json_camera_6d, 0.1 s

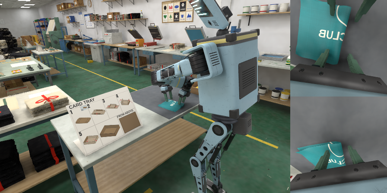R 214 23 1559, 25 95 17, 66 -29 69, 58. L 307 47 1490, -18 84 51, 66 -28 70, 58. Base. Camera 1474, -5 -92 -40
{"right": {"position": [0.214, 0.023, 1.559], "rotation": [-0.707, 0.056, 0.705, 0.663, -0.294, 0.688], "gripper": 0.058}, "left": {"position": [0.307, 0.047, 1.490], "rotation": [-0.728, -0.459, 0.510, 0.662, -0.277, 0.696], "gripper": 0.058}, "base": [0.000, 0.000, 0.000]}

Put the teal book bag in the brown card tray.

{"right": {"position": [0.214, 0.032, 1.563], "rotation": [-0.709, 0.054, 0.704, 0.662, -0.292, 0.690], "gripper": 0.058}, "left": {"position": [0.309, 0.056, 1.494], "rotation": [-0.728, -0.459, 0.509, 0.662, -0.277, 0.697], "gripper": 0.058}, "base": [0.000, 0.000, 0.000]}
